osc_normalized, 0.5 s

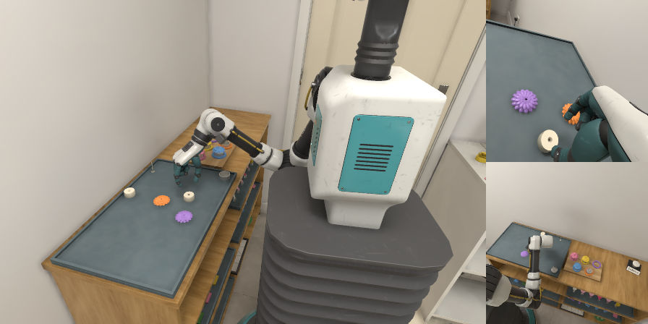R 435 -213 92, -2 7 -100, 78 63 3, 27, tips 15 18 125, 15 75 126, 7 43 74, -10 41 66, -21 39 60. Base. Camera 171 539 650, 9 -85 -52, -99 -13 4

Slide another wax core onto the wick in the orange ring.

[0.000, -0.004, -0.121, 0.000, 0.000, 0.000, 0.44, 0.000, 0.000, 0.000, 0.000, 0.000, 0.000, 0.000, 0.000, 0.000, 0.000, 0.000, 0.000, 0.000, 0.000, 0.000, 0.000, 0.000, 0.000]
